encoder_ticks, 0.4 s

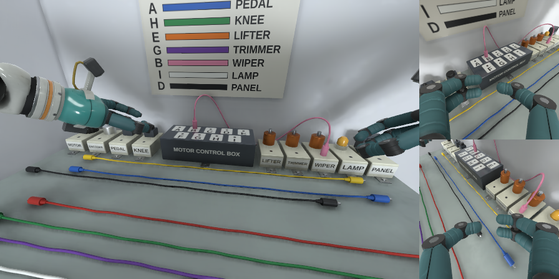R joints 85 102 -107 120 -48 7 -137, 443 -317 918, 55 50 -67, 64 -77 -5, 22, tips 0 -20 130, 12 19 131, -12 19 131. L joints 95 63 -111 106 -35 -16 -145, 573 91 938, 61 -64 -45, -76 -65 -11, 22, tips 0 20 129, 12 -19 130, -12 -19 131. Torso joints 477. Base. Head -7 25. Camera 199 -11 1063, 90 -11 -42, -12 -99 0
3012,3204,825,3418,1504,2131,494,22,0,-20,130,12,19,131,-12,19,131,3132,2767,790,3254,1648,1871,399,22,0,20,129,12,-19,130,-12,-19,131,477,0,0,2048,1968,2332

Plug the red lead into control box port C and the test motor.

3157,3238,775,3413,1366,2465,830,22,0,-20,129,12,20,131,-12,19,131,3146,2885,847,3188,1512,2309,303,22,0,21,129,12,-19,130,-12,-19,131,476,0,0,2048,1970,2332
